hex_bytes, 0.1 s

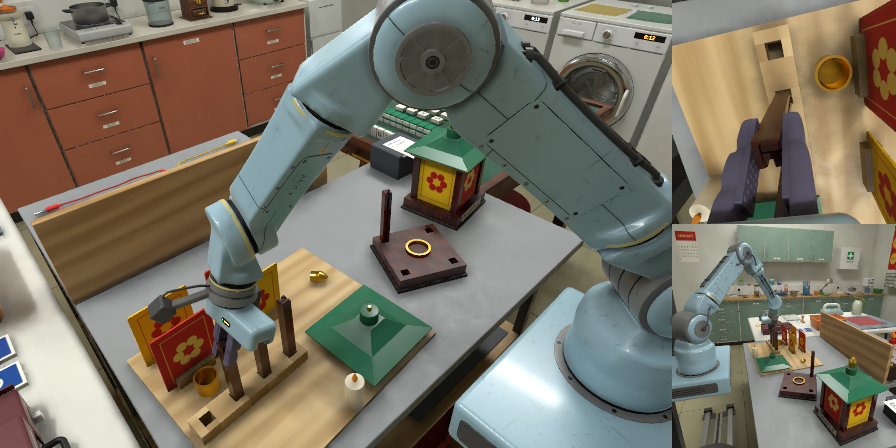R -173 527 411, -24 94 -25, -72 -1 69, 15. Base. Camera 665, -1 60 80, 100 2 0

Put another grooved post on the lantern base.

81A7FE7B8800800800FFC800800800
